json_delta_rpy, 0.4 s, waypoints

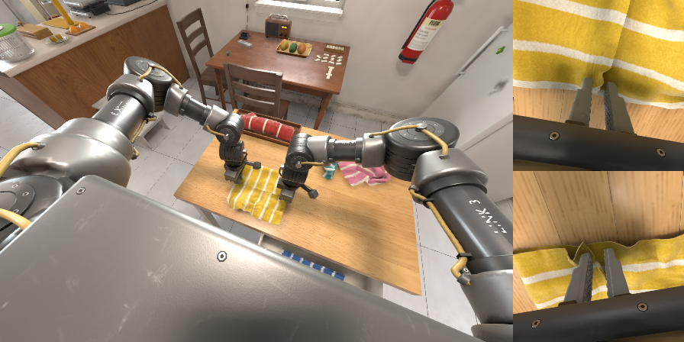R 435 20 864, 4 0 -100, -100 0 -4, 16. L 433 237 865, 4 0 -100, -100 0 -4, 16. Base. Camera 115 26 1519, 50 20 -84, 37 -93 0

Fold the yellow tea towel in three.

{"right": {"position": {"x": -41.9, "y": 0.0, "z": 4.2}, "rotation": {"roll": 0.0, "pitch": 2.3, "yaw": 0.0}, "grip": 0.17}, "left": {"position": {"x": -41.6, "y": -0.8, "z": 4.7}, "rotation": {"roll": 0.2, "pitch": 2.1, "yaw": 0.1}, "grip": 0.17}}
